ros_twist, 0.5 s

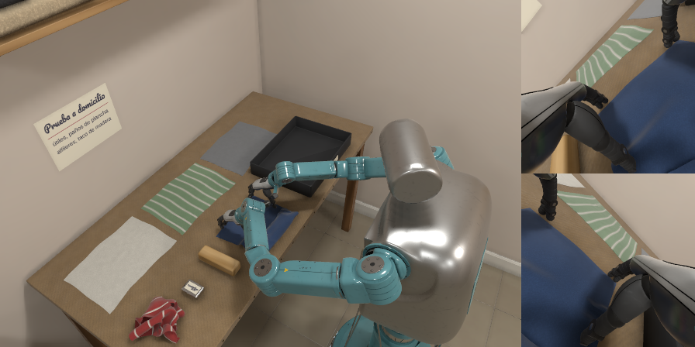R 648 -89 833, 0 0 -100, 100 0 0, 96, tips 15 -12 123, 22 105 124, 4 106 125. L 650 94 833, 0 0 -100, -100 0 0, 96, tips 15 12 123, 22 -106 124, 4 -106 125. Base. Camera -8 806 2006, 43 -59 -68, -84 -55 -6

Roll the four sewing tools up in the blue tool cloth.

right_twist: {linear: {x: 0.000, y: 0.000, z: -0.024}, angular: {x: 0.00, y: 0.00, z: 0.00}}
right_gripper: {position: 0.096}
right_thumb: {thumb_x: 0.000, thumb_y: 0.000, thumb_z: 0.000}
right_index: {index_x: 0.000, index_y: 0.000, index_z: 0.000}
right_middle: {middle_x: 0.000, middle_y: 0.000, middle_z: 0.000}
left_twist: {linear: {x: 0.000, y: 0.001, z: -0.024}, angular: {x: 0.00, y: 0.00, z: 0.00}}
left_gripper: {position: 0.096}
left_thumb: {thumb_x: 0.000, thumb_y: 0.000, thumb_z: 0.000}
left_index: {index_x: 0.000, index_y: 0.000, index_z: 0.000}
left_middle: {middle_x: 0.000, middle_y: 0.000, middle_z: 0.000}
cmd_vel: {linear: {x: 0.000, y: 0.000}, angular: {z: 0.000}}
